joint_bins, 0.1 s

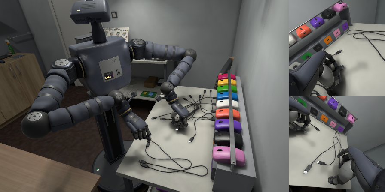R joints 77 40 -97 131 -144 79 -97, 434 -70 82, 0 0 -100, 97 25 0, 50, tips 15 2 124, 15 91 125, 6 43 74, -10 40 66, -21 39 59. L joints 70 54 -102 126 -159 68 -74, 469 158 23, 7 -21 -98, -98 -18 -3, 4, tips 18 -33 107, 18 -58 109, 6 -45 62, -10 -43 55, -22 -42 51. Torso joints 688. Base. Camera 947 -409 672, -69 51 -51, 63 77 -8

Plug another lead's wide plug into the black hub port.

128 128 128 128 128 128 128 133 128 128 128 128 128 128 128 128 128 128 128 128 128 128 128 124 121 129 123 126 135 136 0 128 127 127 128 129 127 128 128 128 128 128 128 128 128 128 128 128 128 128
